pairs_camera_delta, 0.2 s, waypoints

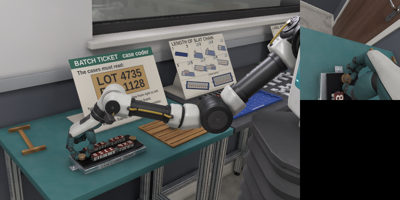R -221 177 1103, -5 92 39, -99 2 -15, 16, tips 14 31 124, 24 64 125, 6 60 124, -10 43 56, -22 42 51. Base. Camera 637, 5 -92 -38

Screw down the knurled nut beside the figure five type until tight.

position x=-1 y=+1 z=-4 rotation rx=+0.0 ry=-0.9 rz=-0.4 grip=-14 thumb thumb_x=+2 thumb_y=+6 thumb_z=-2 index index_x=-1 index_y=-2 index_z=+0 middle middle_x=+0 middle_y=-2 middle_z=+0 ring ring_x=+0 ring_y=-1 ring_z=+1 little little_x=+1 little_y=-1 little_z=+1 | base forward=+0 left=+0 turn_left=+0.0
